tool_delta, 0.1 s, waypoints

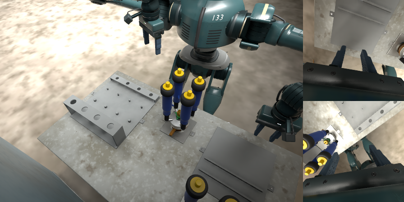R -19 426 650, 0 100 0, -52 0 86, 80. L 376 587 309, -1 100 -1, -86 0 51, 40. Base. Camera 1537, -4 77 64, 100 5 0

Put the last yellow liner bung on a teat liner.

done
